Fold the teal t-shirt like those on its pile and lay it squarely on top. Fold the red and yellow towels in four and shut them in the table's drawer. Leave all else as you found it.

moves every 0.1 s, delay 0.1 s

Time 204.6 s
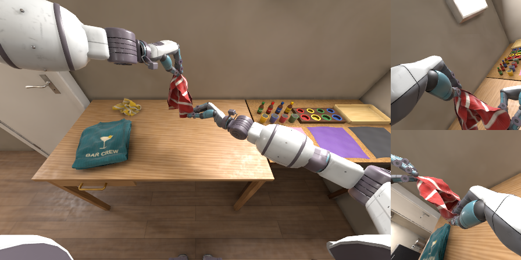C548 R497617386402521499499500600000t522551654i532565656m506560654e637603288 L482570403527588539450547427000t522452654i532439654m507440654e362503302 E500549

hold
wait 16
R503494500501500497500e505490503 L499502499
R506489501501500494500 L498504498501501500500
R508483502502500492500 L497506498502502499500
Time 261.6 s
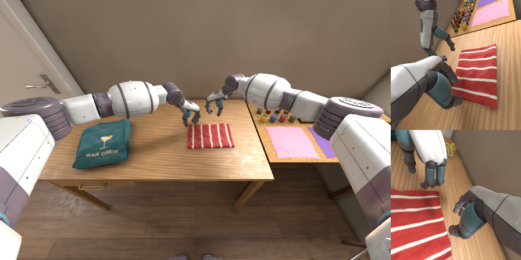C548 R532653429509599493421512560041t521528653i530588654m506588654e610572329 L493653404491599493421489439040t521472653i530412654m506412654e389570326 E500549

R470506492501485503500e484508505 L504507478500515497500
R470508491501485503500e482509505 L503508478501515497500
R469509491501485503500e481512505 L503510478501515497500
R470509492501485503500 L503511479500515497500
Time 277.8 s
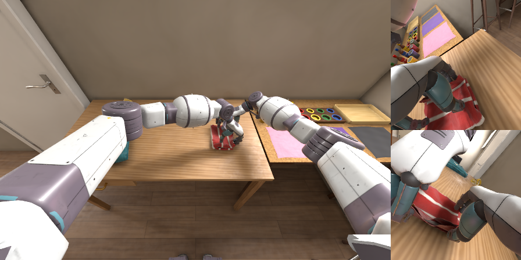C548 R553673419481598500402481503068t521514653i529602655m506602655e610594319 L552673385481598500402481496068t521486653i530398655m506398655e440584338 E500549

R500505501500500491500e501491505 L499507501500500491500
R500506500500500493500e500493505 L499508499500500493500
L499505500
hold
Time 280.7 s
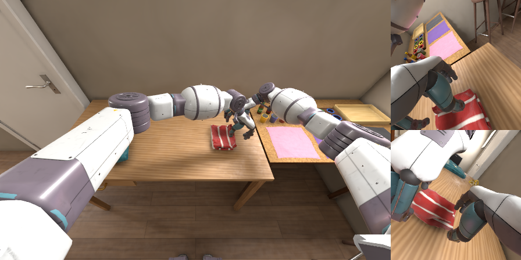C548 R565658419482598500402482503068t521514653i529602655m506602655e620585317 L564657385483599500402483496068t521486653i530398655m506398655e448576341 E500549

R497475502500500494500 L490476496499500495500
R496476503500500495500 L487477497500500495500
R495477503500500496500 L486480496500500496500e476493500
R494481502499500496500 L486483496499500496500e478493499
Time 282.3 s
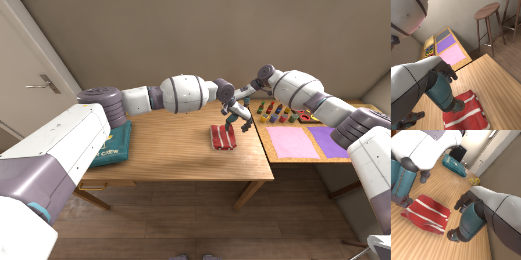C548 R563640421494600500400494503068t521514653i529602655m506602655e623575319 L555640382495600500400495496068t521486653i530398655m506398655e429571341 E500549

R500498499499501500500t500504500i500499500m500498500 L494498500500498500500t500498500i500501500m500502500
R500496498498504500500t500508500i500496500m500495500 L488496500500495500500t500494500i500505500m500505500
R500495497497506500500t500507500 L484494501500493499500t500491500i500508500m500509500
R500495497497506501500i500495500m500495500 L483494501500493499500t500490500i500510500m500506500
R501495496496506501500t500503500i500495500m500495500 L481494502500493500500t500496500i500505500m500505500
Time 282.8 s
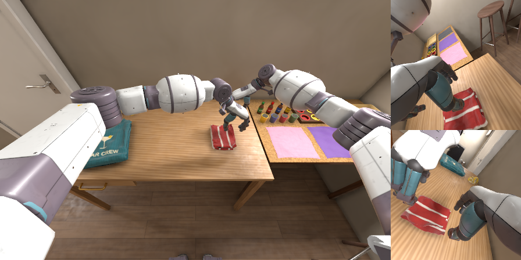C548 R563639420494600498400494508058t521520653i529599655m506598655e624575319 L552639382496600500401496490059t521482653i530402655m506402655e424570340 E500549

R502494496496507501500t500499500i500499500m500499500e508494496 L480494502500492500500t500497500i500504500m500504500
R502494496496508501500t501506499i500495499m500498499 L478493502500491499500t500502500m500501500
R502494496496508501500t501500500i500498500m500499500 L475493502500491499500t500495499i500506499m500502499
R501494495495508501500t500503500i500497500m500498500 L474492503500491499500t499500500i500501500m500502500e474492494
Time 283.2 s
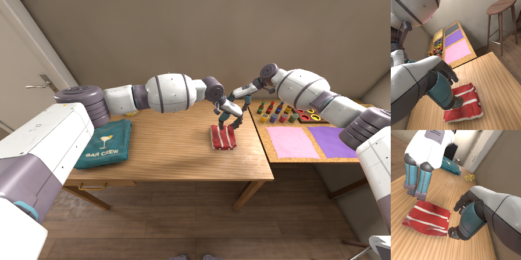C548 R563637419493600494402494517054t521522653i529596655m506595655e627573317 L545637383496600500402496480048t522476653i530409655m506408655e415569338 E500549

R501493495495509501500t500508499i500494499m500496499 L472491504500490500500t500499500i500501500m500501500
R502493494495509501500t500499500i501500500m500499500 L470491505500489500500t500494499i500503499m500503499
R502494493495510501500 L469493505500489500500t500499500i500499500m499500500
R502493493495510501500m500502501 L467493506500488499500
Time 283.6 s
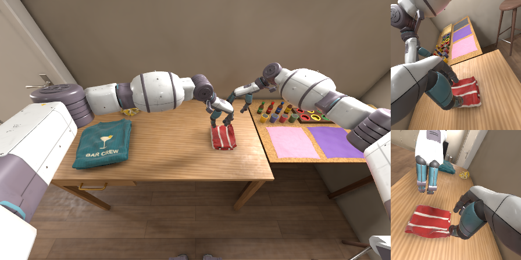C548 R564634416490599487405494531042t522528653i530590654m506592654e631572314 L532633384497600500406497465043t521474653i530412654m506410654e404566335 E500549

R503493493494510501500i500501500 L466492506500488499500m500499501
R502493493494511502500 L464493507500487499500e470494486
R502494492494511502500 L463495508500487499500e471493485
R503494491494511501500 L461495508500487500500
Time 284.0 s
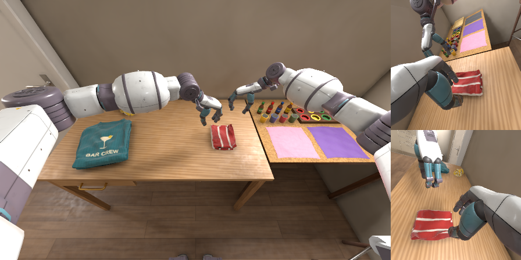C548 R564631413486597481411496545050t522523653i530593655m506593655e635571311 L518630387499600500414499449044t521474653i530410655m506409655e392564329 E500549

R502494491494511501500 L460496508500487500500
R503496491494512502500 L459497509501487499500
R503496491494512503500 L458499510501487499500
R503495490494512505500e515496486 L457499510501485500500e474497481
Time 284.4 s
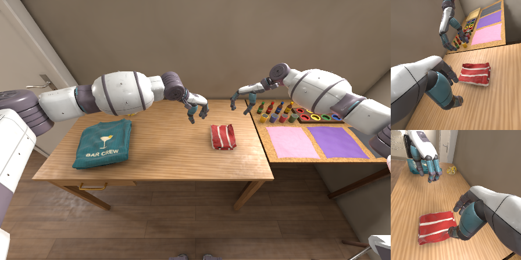C548 R565629410482595476418499557050t522523653i530593655m506593655e640570307 L504628390500600500424500436044t521474653i530410655m506409655e380563322 E500549

R503495490495513508500 L457499510502483500500e475497481
R503497489495513510500 L457500511502482500500e476500480
R502497488495513510500 L456500512502481500500e478502480
R500496488495513510500 L455500513503481500500e480501480
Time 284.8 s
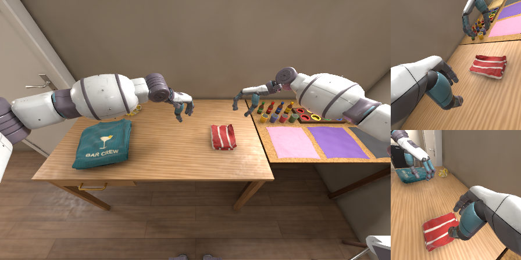C548 R565627404467590473431497573050t522523653i530593655m506593655e646569299 L484628394501600502442502418044t521474653i530410655m506409655e369563313 E500549

R499498487495513510500 L455501513503482500500e482500481
R498498487495513510500 L455500514503483500500
R498499487495513509500 L455500515502483500500
R498499487495512509500 L456501515502483500500
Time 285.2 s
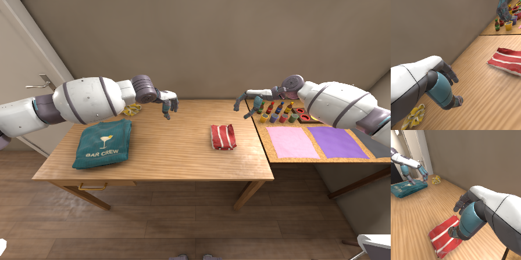C548 R565625400450583475447494584050t522523653i530593655m506593655e652570291 L465628400501600506465506406044t521474653i530410655m506409655e362563306 E500549

R497499487495512509500 L457501516502484500500
R497499487496511509500 L459500516503485500500e490498489
R496499487496511508500 L459500515503485500500e491497490
R496499487496510508500 L460500514502486500500e493498491
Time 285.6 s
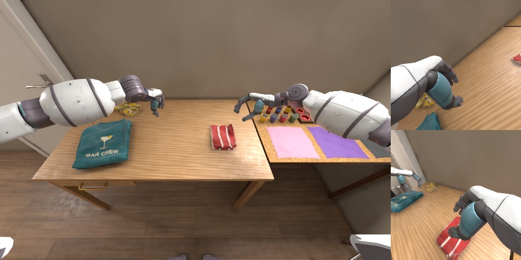C548 R563624394436574479463494593050t522523653i530593655m506593655e657570282 L447628406500600509488509401044t521474653i530410655m506409655e357564300 E500549

R496499488496510507500 L462500514502487500500e494500492
R496500488496509507500 L464501514502487500500e496500494
R496501488497509506500 L467502513502488500500
R497500490497508506500 L469499513502489500500
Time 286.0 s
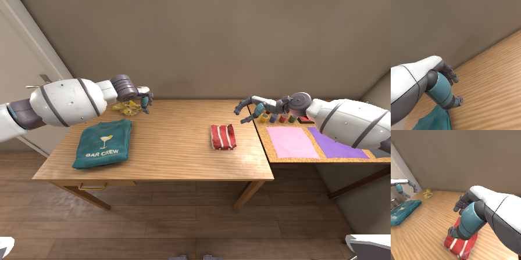C548 R561624390427566485477497597050t522523653i530593655m506593655e661569276 L431628412499599511507511401044t521474653i530410655m506409655e354563296 E500549

R497500490497507506500 L470499512501490500500
R497501491497506505500 L472501511501491500500
R497500493498506504500 L476500510501492501500
R498500496499504503500 L486500506501495501500
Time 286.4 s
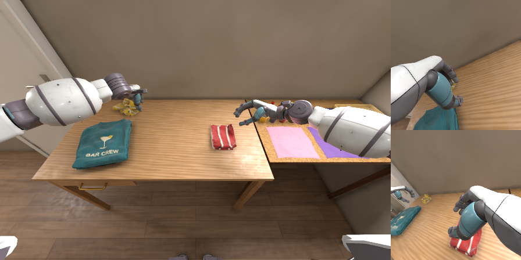C548 R559623386420560490487499599050t522523653i530593655m506593655e663567271 L419628417497599513522513403044t521474653i530410655m506409655e353564295 E500549

L495500502
R500500499
hold
hold
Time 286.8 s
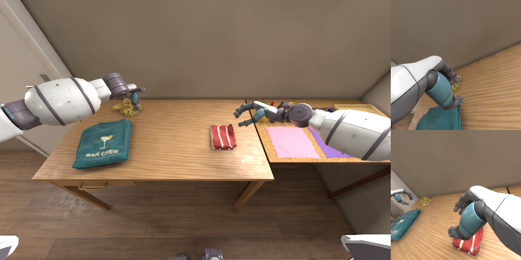C548 R559623385418557493491500600050t522523653i530593655m506593655e664567269 L415628419496599514526514404044t521474653i530410655m506409655e353564295 E500549

hold
B500501500
B502505500
B503510500
B505516500
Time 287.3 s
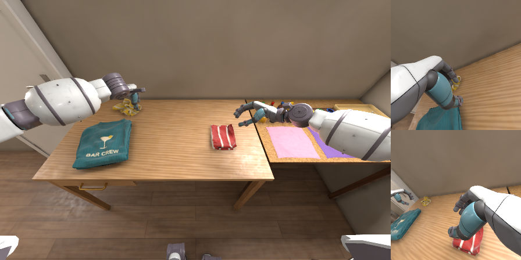C548 R558623385418557493491500600050t522523653i530593655m506593655e663567270 L415628419496599514526514404044t521474653i530410655m506409655e353564295 E500549

B507521500
B509526500
B510530501
B511533501
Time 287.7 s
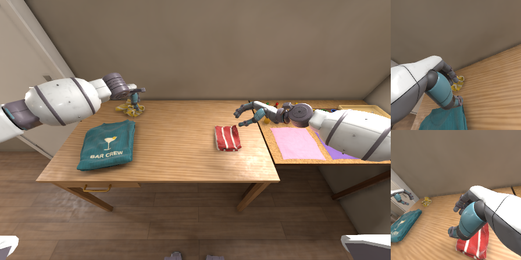C548 R558623385418557493491500600050t522523653i530593655m506593655e664567269 L415628419496599514526514404044t521474653i530410655m506409655e353564295 E500549

B511536500
B512538500
B512539500
B513538501
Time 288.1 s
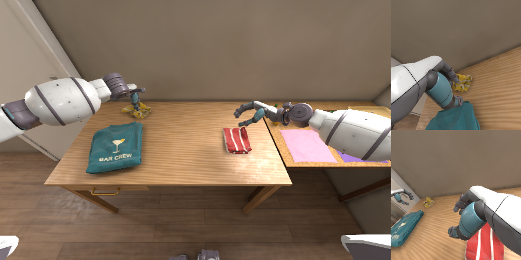C548 R558623385418557493491500600050t522523653i530593655m506593655e664567269 L415628419496599514526514404044t521474653i530410655m506409655e353564295 E500549

B512538500
B512537500
B511534500
B510531501
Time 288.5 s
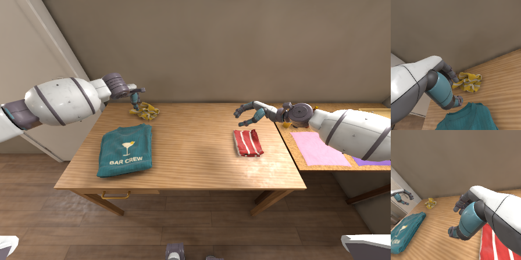C548 R559623385418557492491500600050t522523653i530593655m506593655e664567269 L415628418496599514526514404044t521474653i530410655m506409655e353564294 E500549

B509528501
B508524500
R501500500 B506518500
B504513500
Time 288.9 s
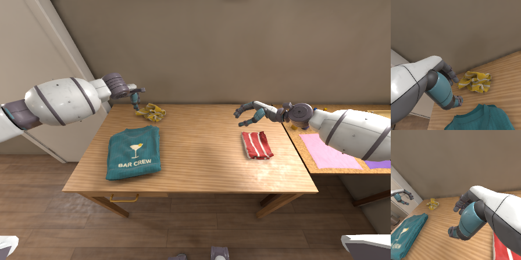C548 R559623385419557492491500600050t522523653i530593655m506593655e664567269 L415628419496599514526514404044t521474653i530410655m506409655e354564294 E500549

B502508500
hold
hold
hold
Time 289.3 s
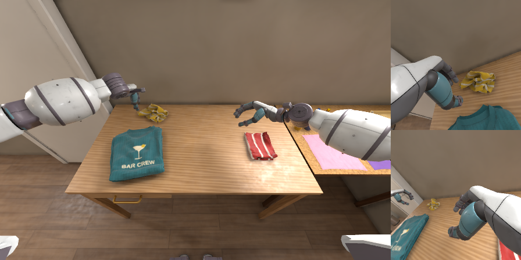C548 R559623385419557492491500600050t522523653i530593655m506593655e664567269 L415628418496599514526514404044t521474653i530410655m506409655e353564294 E500549

hold
hold
hold
hold
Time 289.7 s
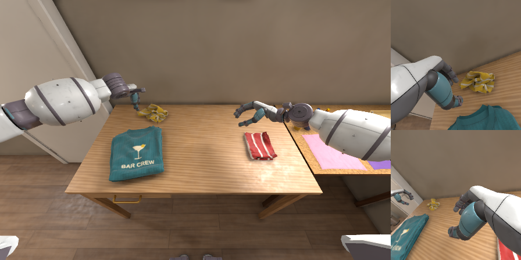C548 R558623385418557493491500600050t522523653i530593655m506593655e664567269 L415628419496599514526514404044t521474653i530410655m506409655e353564295 E500549

hold
hold
L496502507t500503500i500497500m500498500
L492505514t500506500i500493500m500494500
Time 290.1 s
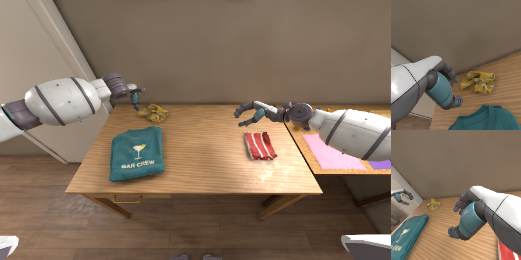C548 R559623385418557493491500600050t522523653i530593655m506593655e664567269 L415628419496599514526514404044t521474653i530410655m506409655e353564295 E500549

L488508520499501500500t500508500i500492500m500492500
L487510522
L487512525499502500500
L487514525
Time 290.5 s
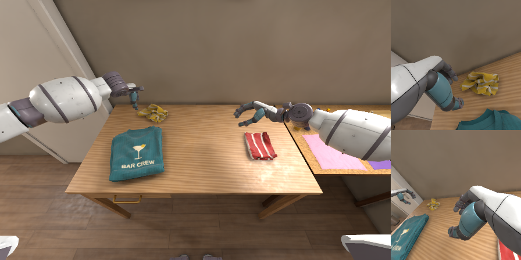C548 R559623385418557493491500600050t522523653i530593655m506593655e664567269 L411631426496599512525513404058t521481653i530403655m506402655e355565297 E500549

L486516526500501499500
L486518526500501499500e512504513
L486521526500502500500
L487522526500502500500
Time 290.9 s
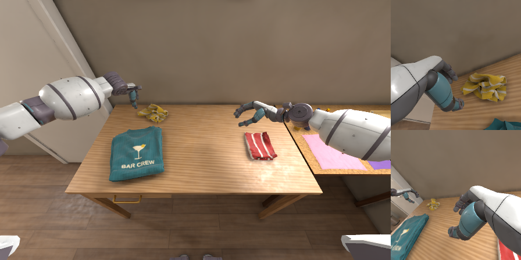C548 R559623385418557493491500600050t522523653i530593655m506593655e664567269 L405637436498599511523511403060t521482653i530402655m506401655e360567303 E500549

L488526525499502500500
L490527524498501500500
L491529524498501500500
L492532523498502500500
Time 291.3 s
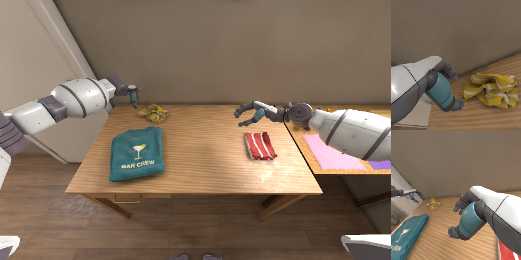C548 R559623385419557493491500600050t522523653i530593655m506593655e664567269 L400647446498600509520509402060t521482653i530402655m506401655e368571310 E500549

L493534519498502500500e528511519
L495534515498501500500e527511517
L496532510498501500500
L498532504497501500500
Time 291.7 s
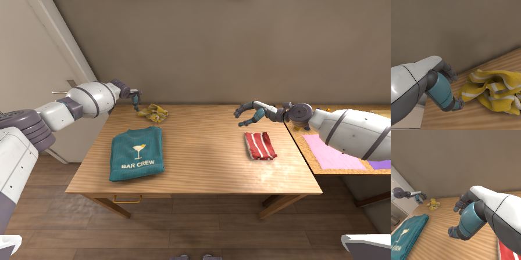C548 R559623385418557493491500600050t522523653i530593655m506593655e664567269 L397660454499600505518505402060t521482653i530402655m506401655e379575318 E500549

L499529502498500500500
L500525502499500500500
L501524501499500500500
L500521500499500500500
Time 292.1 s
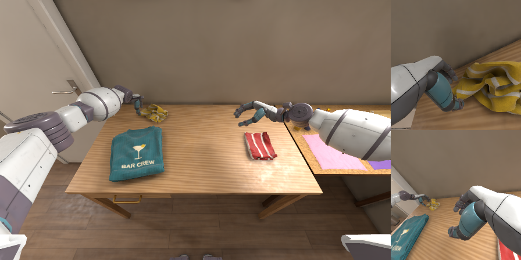C548 R559623385418557493491500600050t522523653i530593655m506593655e664567269 L397671456500600502517502402060t521482653i530402655m506401655e388581321 E500549

L500511501
L500504500
hold
hold
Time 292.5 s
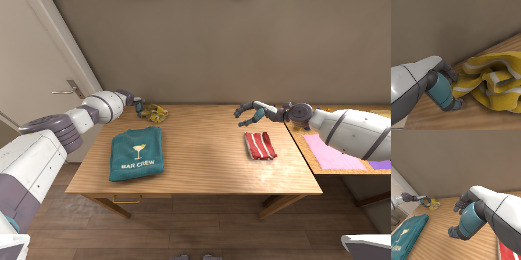C548 R558623385418557493491500600050t522523653i530593655m506593655e664567269 L397678456500600500517500401060t521482653i530402655m506401655e392584322 E500549

hold
hold
L500501500
hold
hold
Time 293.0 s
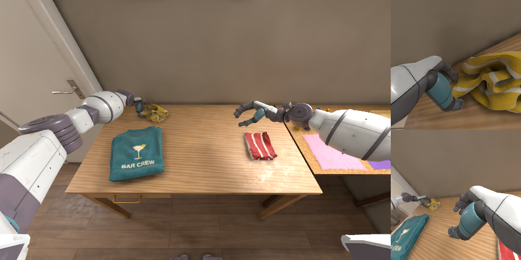C548 R559623385418557493491500600050t522523653i530593655m506593655e664567269 L397678456500600500517500401060t521482653i530402655m506401655e392584322 E500549

hold
Lt500497501i500502500m500502500
Lt500494501i500505500m500506500
Lt500494500i500505500
Lt500495500i500505500m500506500
